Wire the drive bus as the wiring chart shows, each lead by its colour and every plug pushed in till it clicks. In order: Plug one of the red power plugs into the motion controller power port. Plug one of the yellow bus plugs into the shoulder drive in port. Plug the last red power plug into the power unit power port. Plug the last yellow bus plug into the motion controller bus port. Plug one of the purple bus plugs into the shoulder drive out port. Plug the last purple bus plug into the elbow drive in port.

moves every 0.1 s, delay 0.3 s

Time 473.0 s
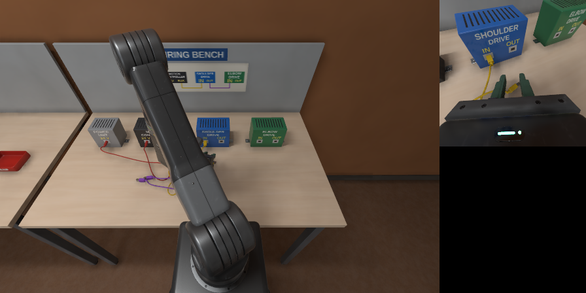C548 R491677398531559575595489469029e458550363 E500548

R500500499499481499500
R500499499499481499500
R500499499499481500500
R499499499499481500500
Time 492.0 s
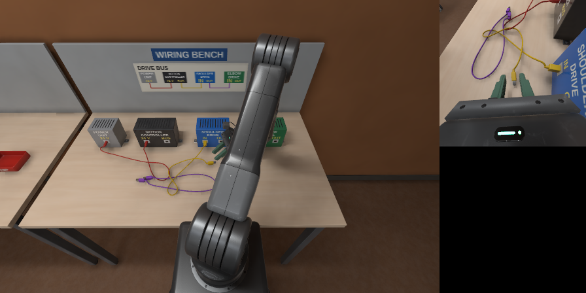C548 R495679397431569480472500596029e535555372 E500548

R499499499500502500503
R499499500500505500500
R499499500500509500500
R499498499499512500500
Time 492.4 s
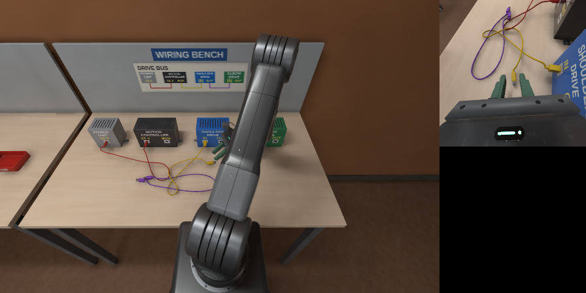C548 R495679397430569481473500596029e534555372 E500548

R498498499499515499494
R498498500499518499500
R498498500499519500500
R498498500500519500500
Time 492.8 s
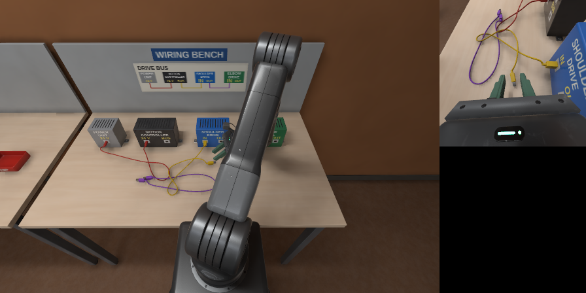C548 R494679397428569492490501599032e535553370 E500548

R497498500500519499500
R497498500499519499500
R497498500499518500500
R497498500499518500500
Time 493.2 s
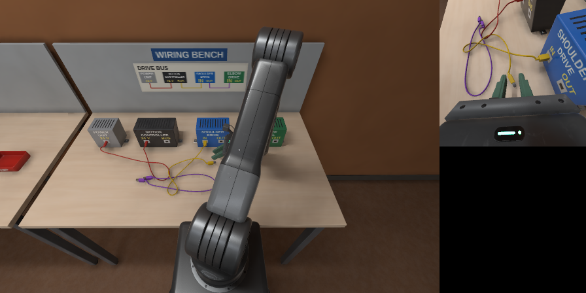C548 R494678398429570512519502598026e533550368 E500548

R497499499499519499500
R497499499499519499500
R498499500499519499500
R498499500500519500500
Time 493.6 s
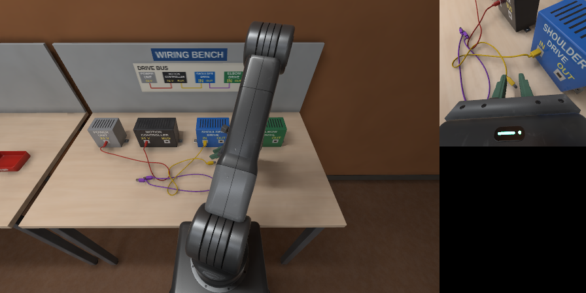C548 R493678398435570530545504589026e526547369 E500548

R497498499500519500500
R498498499499519499500
R498499500499519499500
R498500500499519499500
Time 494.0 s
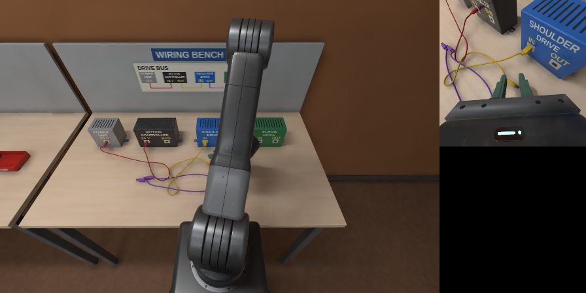C548 R492678398444570544566505575026e518546370 E500548

R498499499499519499500
R497499499499519500500
R497499500499519500500
R498499500499519499500
